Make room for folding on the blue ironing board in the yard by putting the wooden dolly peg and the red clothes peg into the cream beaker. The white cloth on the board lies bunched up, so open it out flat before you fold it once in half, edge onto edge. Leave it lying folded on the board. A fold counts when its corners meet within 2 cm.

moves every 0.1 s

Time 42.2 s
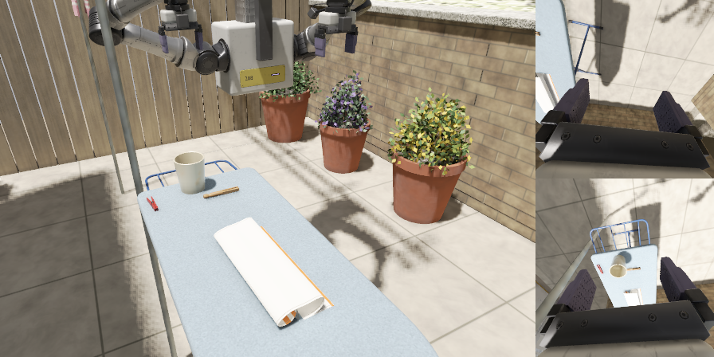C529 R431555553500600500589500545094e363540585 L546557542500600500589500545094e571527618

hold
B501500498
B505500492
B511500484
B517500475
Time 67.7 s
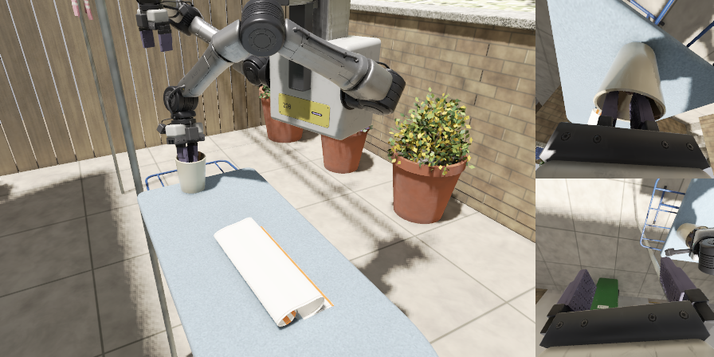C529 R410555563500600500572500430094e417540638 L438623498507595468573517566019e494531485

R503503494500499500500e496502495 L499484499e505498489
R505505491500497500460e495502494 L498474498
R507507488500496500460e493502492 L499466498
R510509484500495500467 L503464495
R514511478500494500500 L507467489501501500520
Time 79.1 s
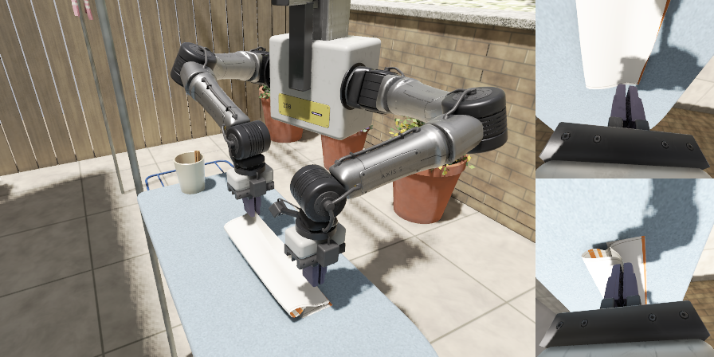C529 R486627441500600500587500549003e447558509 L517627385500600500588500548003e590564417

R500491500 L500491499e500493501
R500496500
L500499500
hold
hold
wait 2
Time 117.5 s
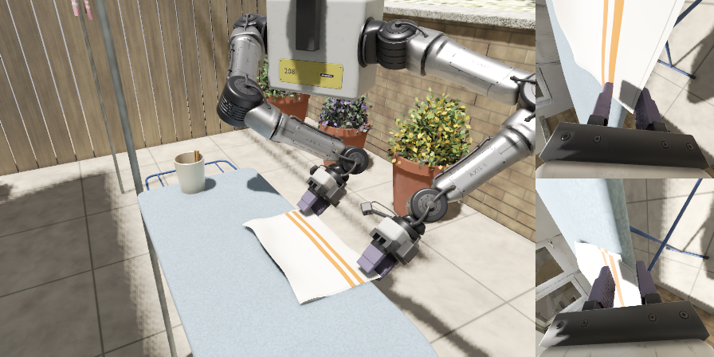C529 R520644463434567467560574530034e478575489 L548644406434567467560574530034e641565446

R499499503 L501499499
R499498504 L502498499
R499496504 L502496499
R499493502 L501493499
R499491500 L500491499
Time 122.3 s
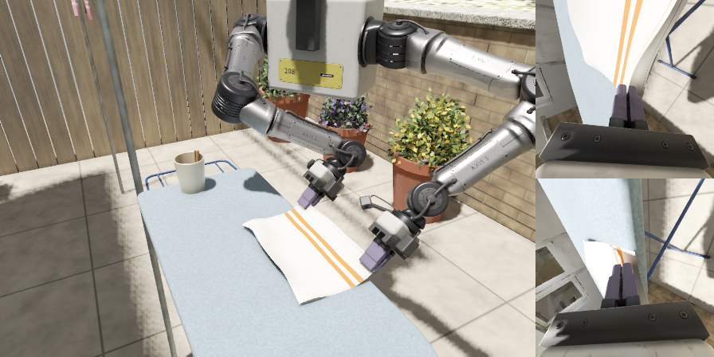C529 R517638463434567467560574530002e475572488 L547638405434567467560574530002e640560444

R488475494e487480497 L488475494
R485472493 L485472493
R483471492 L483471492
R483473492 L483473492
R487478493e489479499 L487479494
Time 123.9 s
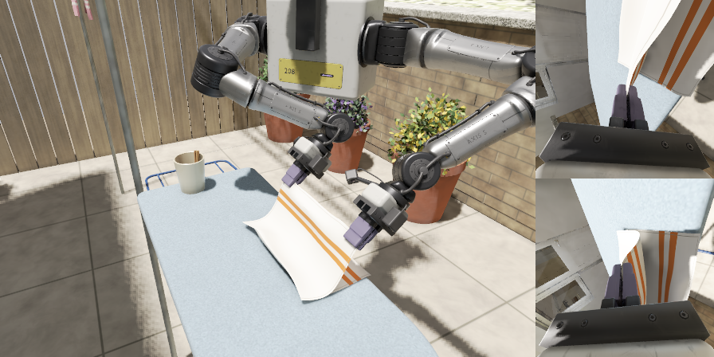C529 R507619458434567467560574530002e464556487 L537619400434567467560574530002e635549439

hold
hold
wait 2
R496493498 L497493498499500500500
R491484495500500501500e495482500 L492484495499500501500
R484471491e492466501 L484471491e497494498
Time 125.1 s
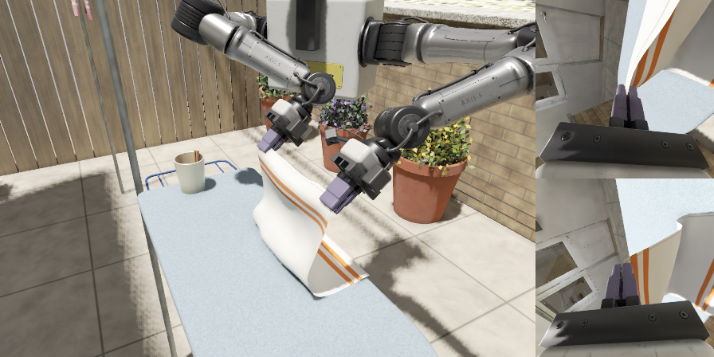C529 R492590448431563465557577529002e457526491 L521590391431564466557577528002e627538435

R472450486498500503500e485462517 L471450486498500504500e480479494
R471451486498500504500e484470517 L472451486498500503500
R471451486498500504500e491462520 L471450486498500503500
R470452486498500504500e495461521 L470452486498500504500
R468454485498501504500e492469521 L468454484498500504500
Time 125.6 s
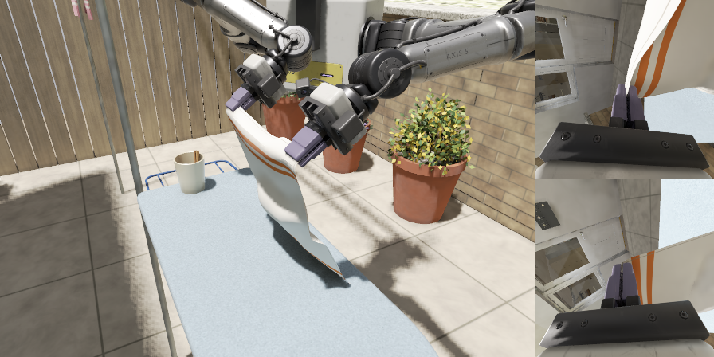C529 R476563441427558463551582526002e450505501 L505563383427558464552582526002e615527432

R465457484498500504500e489478518 L465456483498499504500
R462459481498500504500 L462459482498499505500
R460461481498500505500 L460462481497500505500
R459463481498500505500 L460464480497500505500
R460465481497500505500 L460465481497500505500
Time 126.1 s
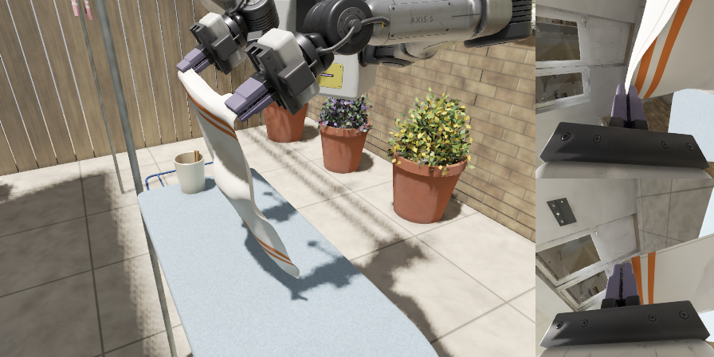C529 R455541430423551462545586523002e443497510 L484542372423550461545586522002e595521428

R461473481497500505500 L461473481498500505500
R463482482497500506500 L463482482498500505500
R466492484498500505500 L466493484497499505500
R470500486498499504500 L470500486497499505500
R478502490498499503500 L478502489
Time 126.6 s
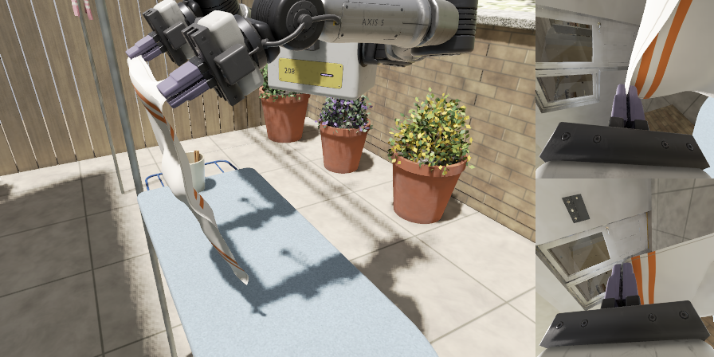C529 R437535421419542459538591519002e439499511 L466536363419542459538591519002e573525427

R486501493499500503500 L486502492499500502500e481505502
R494501497 L494501496
R499501499
R500500500 L500500500
hold
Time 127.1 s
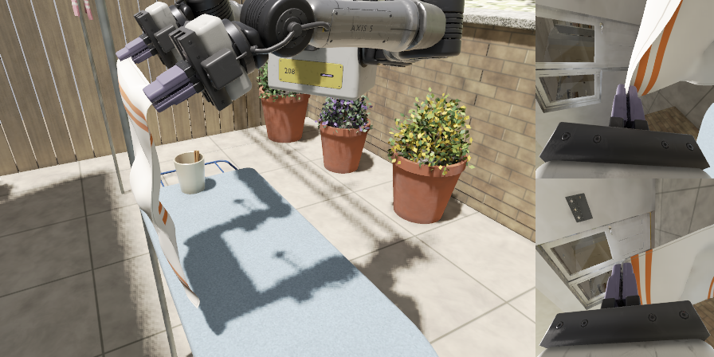C529 R434535420418540459536591519002e438500511 L463536362418541459536591518002e568526427

hold
hold
hold
hold
hold
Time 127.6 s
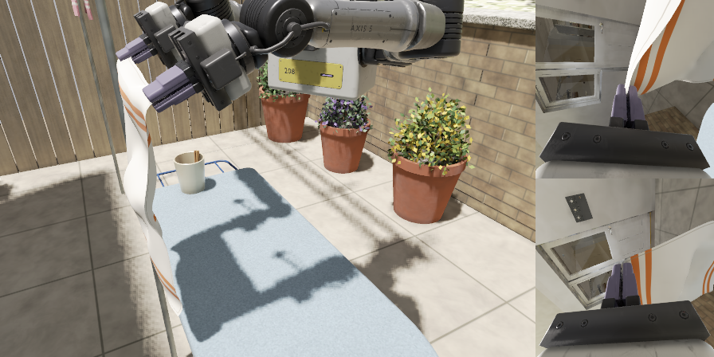C529 R434536420418541459536591519002e438500511 L463536362418541459537591518002e567526427

hold
hold
hold
hold
hold
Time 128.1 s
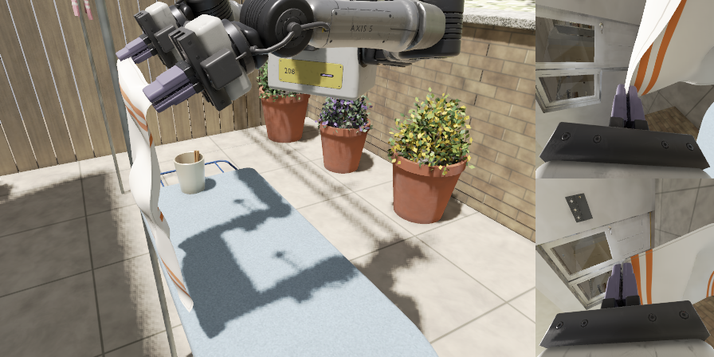C529 R434536420418541459536591519002e438500511 L463536362418541459537591518002e568526427

hold
hold
hold
hold
hold
Le500505499
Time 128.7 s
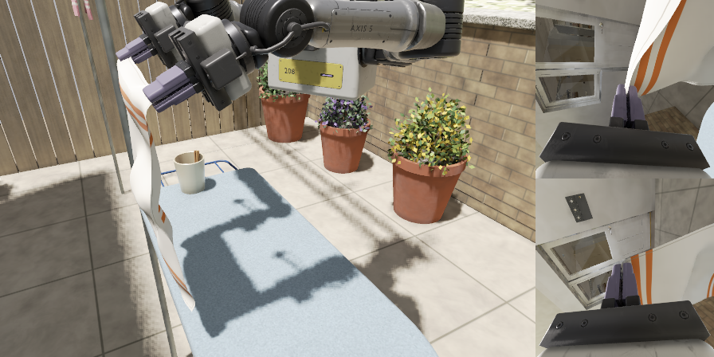C529 R434536420418541459536591519002e438500511 L463536362418541459537591518002e568526427

Le499512497
Le500517497
Le499519497
Le496520497
Le495521498
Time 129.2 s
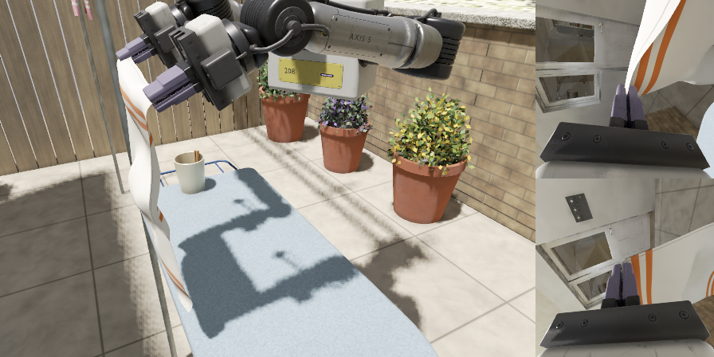C529 R434536420418541459536591519002e438500511 L464536362418541459537591518002e567535426

Le495520499
Le495518500
Le492518500
Le491519501
Re500501499 Le490519502
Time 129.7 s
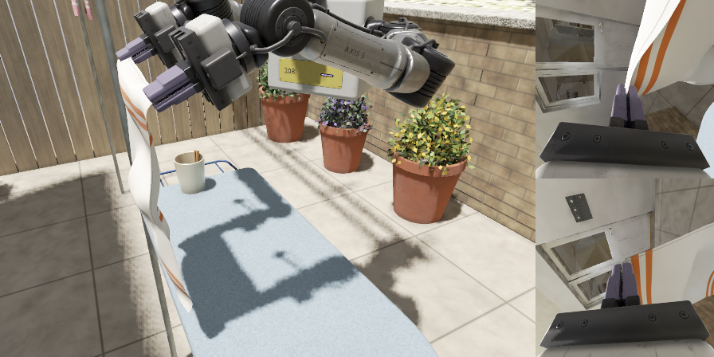C529 R434536420418541459536591519002e438500511 L464536362418541459537591518002e563545426

Re500500500 Le489519503
Le488518504
Le486518505
Le486517506
Le484515506
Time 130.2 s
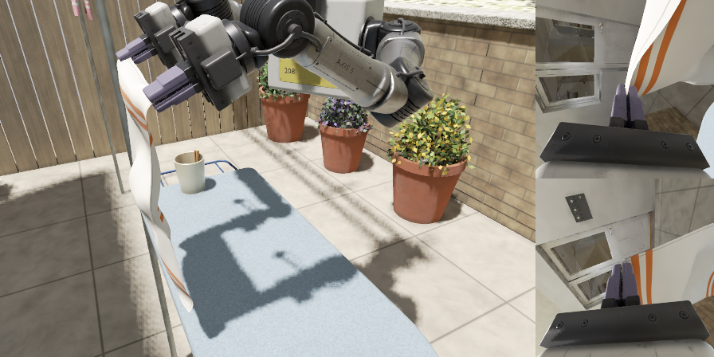C529 R434536420418541459536591519002e438500511 L464536362418541459537591518002e556555428

Le484513507
R499500500 L499500499e484512508
R495503499499500501500 L496502498499500502500e487509506
R490505497498500503500 L490505497498500504500e491505504
R483507494497500506500 L483507495497499506500
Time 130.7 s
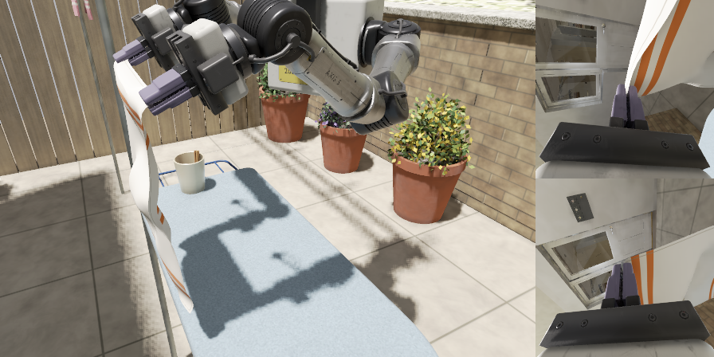C529 R432537419417538459534592517002e437501511 L461537361417538459534592517002e549560431

R478510492496500508500 L478511492496499507500
R477514492496500508500 L476514493496500508500
R479518493497499507500 L479517493497500507500
R485523496498499505500 L486523495498500505500
R492529498498500503500e493521494 L492528498498500503500
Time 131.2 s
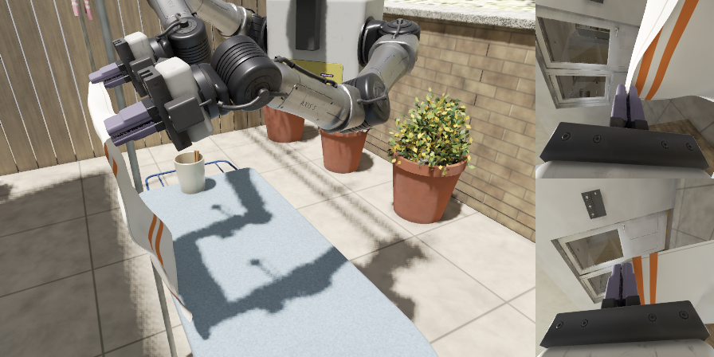C529 R421545415414525456522597512002e435508508 L451545357414526457523597512002e541562435

R498533499e492526493 L497534499
R500536500 L500536500
R501535501 L501535500
R504534502501500499500 L504534501501500500500
R512529505501500497500 L511529505501500498500
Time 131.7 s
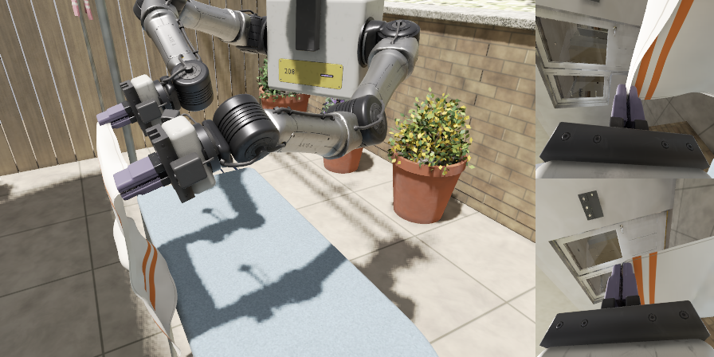C529 R421564415413524457522597511002e432520504 L451564357413524456522597511002e542573437

R520525509502500496500 L520524509502500496500
R528519513503500495500e504500497 L528519513503500494500
R533516515504500493500 L533516516503500493500
R535513516504500492500 L535514517503500493500
R535514517503501492500 L536514517504501493500
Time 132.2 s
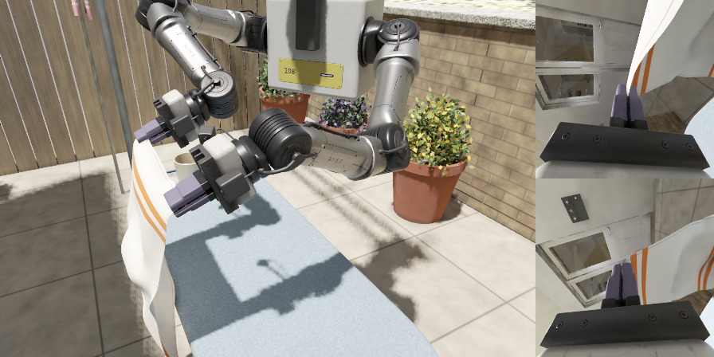C529 R436574422417536458532593517002e433522503 L465574364417536457532593516002e558589437

R535516517503501493500 L536515517504501493500e536517499
R536519517503500494500 L536518517504500493500
R537523517503500494500e513503491 L537523517503500493500
R537527518503500494500e516504489 L537527518503500494500
R537529518503500494500e514510489 L538529518503501494500
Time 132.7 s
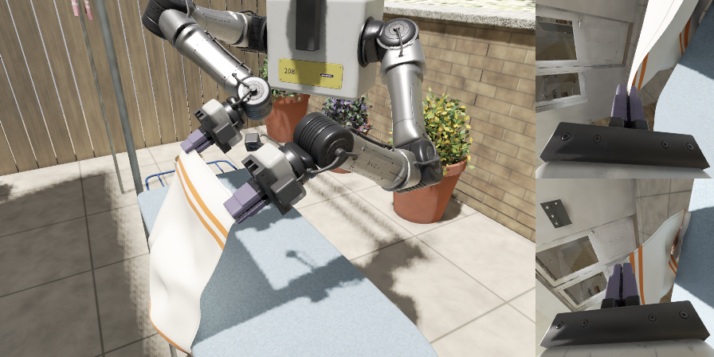C529 R456585432422548460543588521002e439525499 L485586374422548460543588522002e578599440

R537530518503500494500 L537530517503501494500
R537530517503500494500 L537530517503500494500
R537530517503500494500 L537530517503500495500
R537530518503500494500 L538530518503500495500
R537530518503500495500 L537530517503500495500
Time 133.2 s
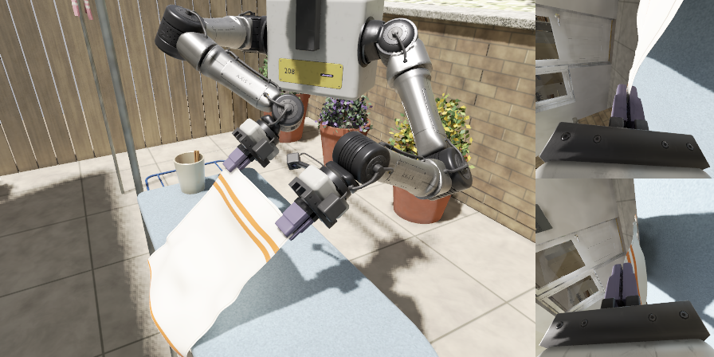C529 R476602443427558463552581526002e446536493 L505602384427558463551582526002e598608447

R535529516502500496500e518523490 L535530516502500495500
R533530515502500496500e521521490 L533530516502500496500
R532530515502500497500 L532530515502500497500
R531530515501500497500 L531531515502500497500
R531531515501500497500 L531531515
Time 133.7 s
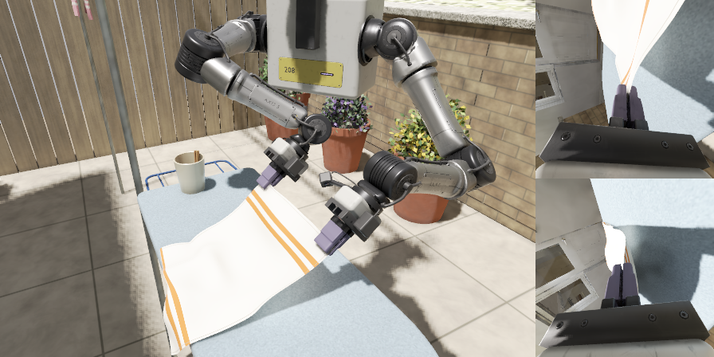C529 R494618451431564465557577529002e457549488 L523618393431564465557577529002e617611458

R531530515501500497500 L530530515501501498500
R530529514501500498500 L530529514501501497500
R528527513501500498500 L528527512
R524524511e518526500 L524523511501500499500
R520520510 L520520510501500499500
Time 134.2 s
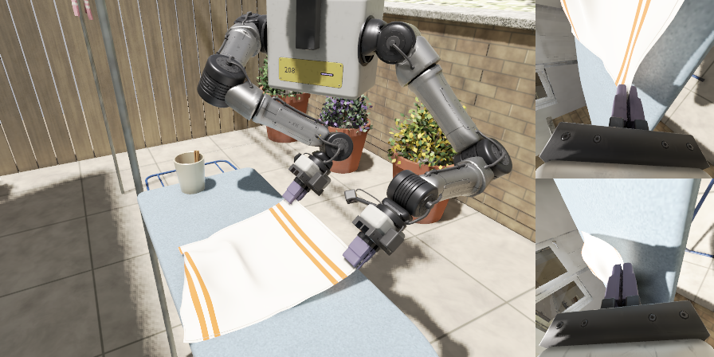C529 R509633459433567467560574530002e469563487 L538633401433566467559575530002e631611469

R517517508 L517517508e517496510
R515515507 L515515507
R514514507 L515515506
R513513507 L513514506
R510510505 L509510505
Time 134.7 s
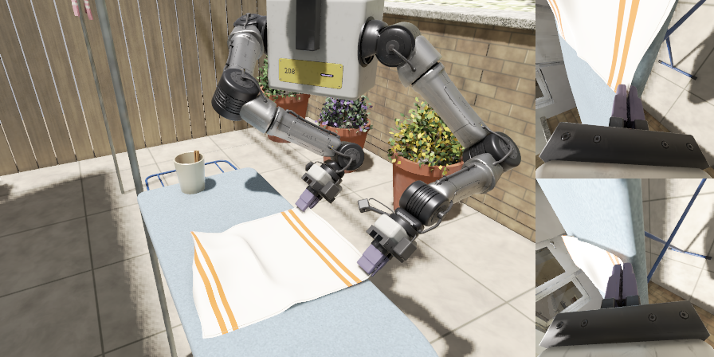C529 R517641463433567467560575530002e477571488 L546641405433567467560574530002e639610474

R506506502 L506506503
R502503501 L503503501
hold
hold
hold
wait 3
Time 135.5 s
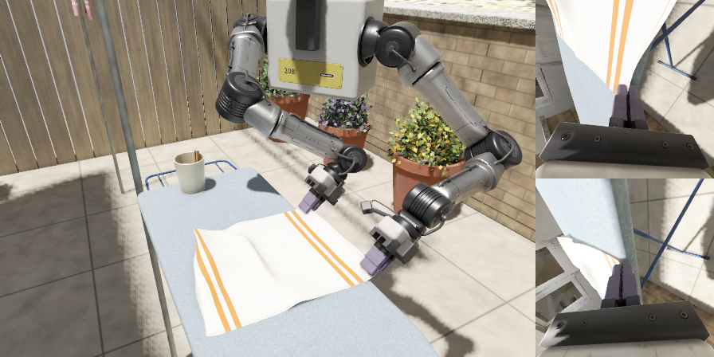C529 R519643464433567467560574530002e478573488 L548643406433566467559575530002e640609476

R499495499 L499497499
R496489498 L497491498
R492482496 L492482496
R488475494 L488474494
R485470492 L485469493
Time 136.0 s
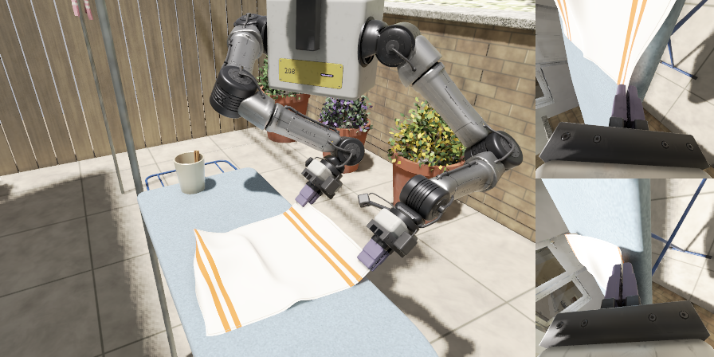C529 R516635462434567467560574530002e474568487 L545636404433567467560574530002e638609472

R483467492e481475498 L483467492
R481463491500500501500e480471499 L480463491499500501500
R477458489499500502500e479465500 L477458489499500502500
R474455488499500502500e482452500 L474454488499500502500
R473453487499500502500e485446503 L473453487499500502500
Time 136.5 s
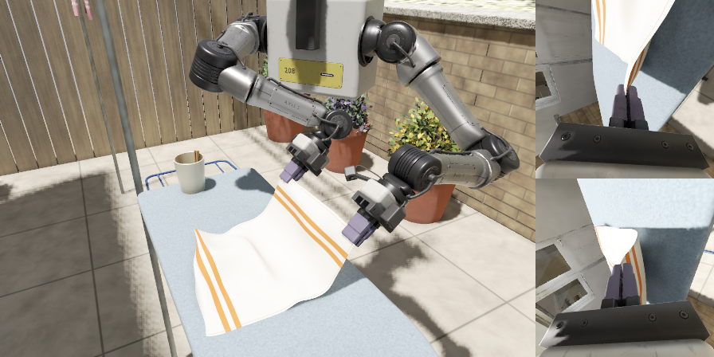C529 R505614457432565466558576529002e463549487 L534615399432565466558576529002e629607461

R473451487499500502500e485444507 L473451487499500502500
R473451487499501502500e485450510 L473452487499500502500
R472452486499501503500e487450513 L472452486499500503500
R471454486499500503500e489452516 L471454486499500503500
R469454486499500504500e486458518 L469454486498500504500
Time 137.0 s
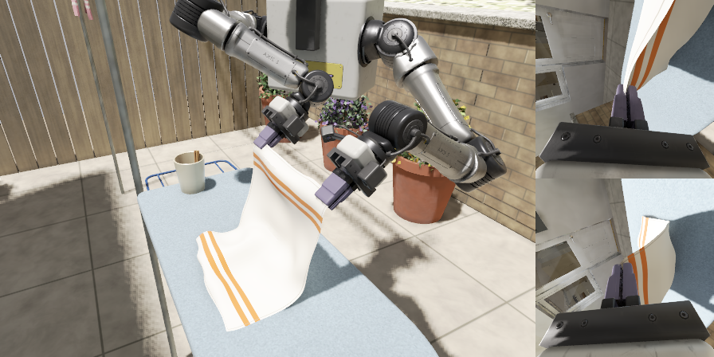C529 R490588449429561465555579527002e455521492 L519588391429562465555579527002e611601446

R468455485498500504500 L468455485498500504500
R467456484498500504500 L467456484498500504500
R466457484498500505500 L466456484498500504500
R466457484497500505500 L466456484497499505500
R466457484497500505500e489477518 L466458484497499505500
